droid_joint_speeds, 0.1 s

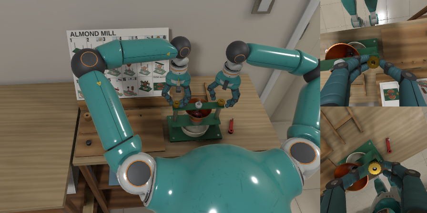R joints 122 63 -62 119 111 -100 -153, 405 -109 186, 0 0 -100, -52 -85 0, 42, tips 0 -30 145, 12 29 147, -12 29 147. L joints 147 58 -96 107 -51 84 152, 407 70 185, -16 0 -99, 19 98 -3, 21, tips 0 20 145, 12 -17 146, -12 -17 146. Torso joints 369. Base. Camera -191 207 890, 63 -8 -77, -9 -100 2

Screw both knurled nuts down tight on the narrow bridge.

[0.00, 0.00, 0.00, -0.01, 0.00, 0.00, -0.01, 0.67, 0.000, 0.000, 0.000, 0.000, 0.000, 0.000, 0.000, 0.000, 0.000, -0.02, 0.00, -0.01, 0.00, -0.01, -0.01, 0.00, 0.95, 0.000, 0.000, 0.000, 0.000, 0.000, 0.000, 0.000, 0.000, 0.000, 0.000, 0.000, 0.000, 0.00]
